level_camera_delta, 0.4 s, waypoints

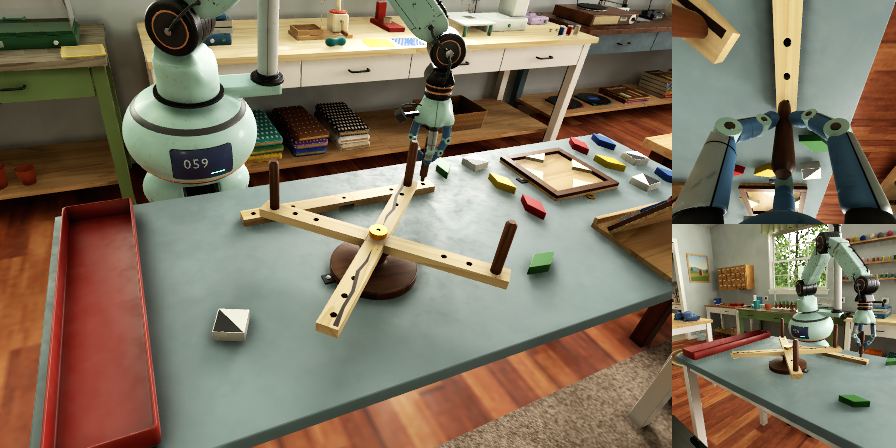R 248 496 989, 2 100 0, 13 0 99, 12, tips 0 -14 145, 13 7 145, -11 7 145. Base. Camera 1371, 4 58 81, 100 -6 0

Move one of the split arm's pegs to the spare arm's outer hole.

R505507505500500500504t500524486i471482477m529484477
